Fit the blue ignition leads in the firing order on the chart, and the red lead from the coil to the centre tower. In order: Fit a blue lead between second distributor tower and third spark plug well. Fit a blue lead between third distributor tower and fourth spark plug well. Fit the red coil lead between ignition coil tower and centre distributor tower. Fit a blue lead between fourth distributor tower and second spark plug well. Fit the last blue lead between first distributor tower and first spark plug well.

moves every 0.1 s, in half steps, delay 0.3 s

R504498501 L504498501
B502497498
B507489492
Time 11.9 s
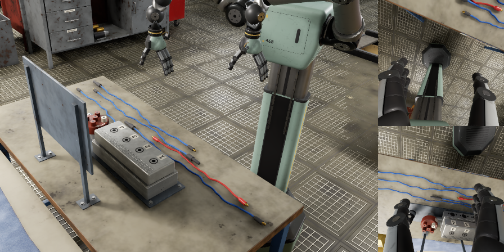C534 R470684643501600500584499446126t500425645i523574647m500574647r477574647e496581707 L565666604500600500415500552126t500576645i523426647m500426647r477426647e627572564

B514479484
B521469476
L488502503 B526460469
B530452464
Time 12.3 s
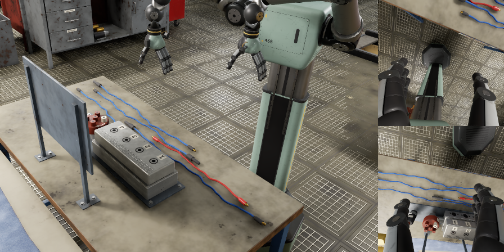C534 R466683647500600500583500444126t500425645i523574647m500574647r477574647e492581710 L560665605499600500416499555126t500576645i523426647m500426647r477426647e619572563

R497500505 B533448461
B534446459
B533447459
B532449461
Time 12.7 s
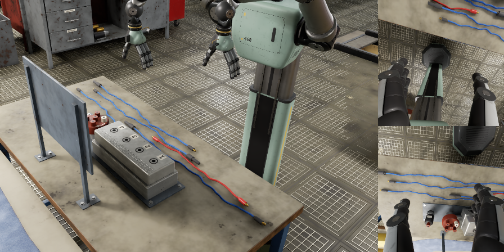C534 R439684664501600500577499436126t500425645i523574647m500574647r477574647e474581724 L528666612500600500422500563126t500576645i523426647m500426647r477426647e584572565

B529454465
B525462471
B520470477
B513480484
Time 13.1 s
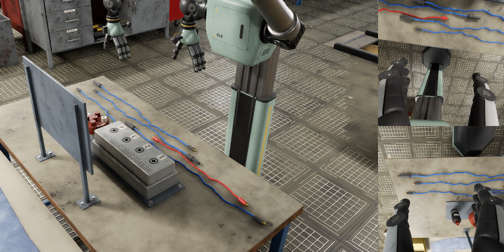C534 R414684686501600500569499427126t500425645i523574647m500574647r477574647e456581742 L497666625500600500430500572126t500576645i523426647m500426647r477426647e547572571

B506491492
hold
hold
hold
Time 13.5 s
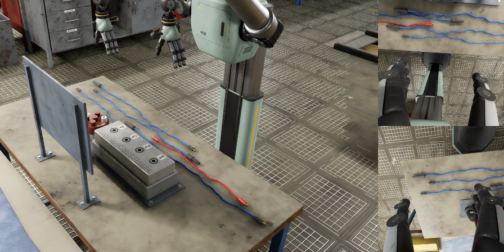C534 R404684697501600500565499424126t500425645i523574647m500574647r477574647e449581750 L483666631501600500434500575126t500576645i523426647m500426647r477426647e532572574

hold
hold
hold
hold
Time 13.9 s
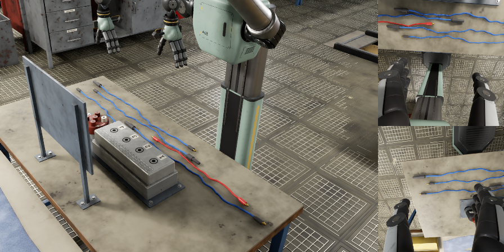C534 R406683696501600500565500424126t500425645i523574647m500574647r477574647e449581750 L485666630500600500434500575126t500576645i523426647m500426647r477426647e532572574

hold
hold
hold
R502492501e497494497 L502492501e497494503
